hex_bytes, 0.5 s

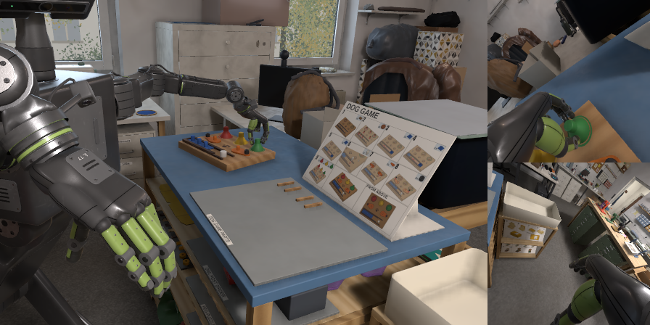R -131 268 366, 0 100 0, 97 0 -25, 96, tips 15 -12 123, 21 106 124, 4 106 125, -13 107 122, -28 104 102. L 70 460 1430, 0 100 -1, -83 0 -56, 30, tips 15 -24 125, 24 -69 126, 6 -69 125, -10 -40 63, -21 -39 56. Base. Camera 526, 1 36 93, 100 -4 0

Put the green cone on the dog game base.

80080080080080080000080080080080080080080080080080080080080080080085B91545B80080080006180A9AA7F47F46427F68016288038018048147FF80680F800800800
